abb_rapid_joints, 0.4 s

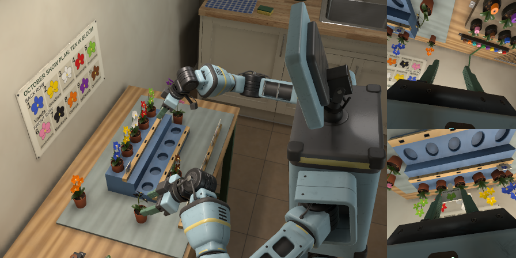R joints 78 28 -53 85 47 -89 39, 628 -194 1081, 51 2 -86, -5 100 0, 46. L joints 84 64 -67 130 45 -82 68, 491 287 1131, 75 5 -66, -7 100 0, 59. Torso joints 507. Base. Camera 155 993 2124, 20 -72 -66, -96 -29 2
T_ROB_R: MoveAbsJ [78.3,28.2,-53.3,85.3,46.6,-89.5,39.1], vmax, fine, tool0;
T_ROB_R: g_MoveTo 45.5;
T_ROB_L: MoveAbsJ [83.6,63.8,-67.1,130.5,44.8,-81.9,67.9], vmax, fine, tool0;
T_ROB_L: g_MoveTo 58.5;
Set_torso [507.1];
Set_base [0.0,0.0,0.0];

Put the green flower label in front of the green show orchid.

T_ROB_R: MoveAbsJ [76.9,33.0,-52.3,74.3,48.9,-80.1,28.8], vmax, fine, tool0;
T_ROB_R: g_MoveTo 43.4;
T_ROB_L: MoveAbsJ [83.7,63.8,-67.1,130.5,44.8,-81.9,67.9], vmax, fine, tool0;
Set_base [0.1,-0.1,0.0];
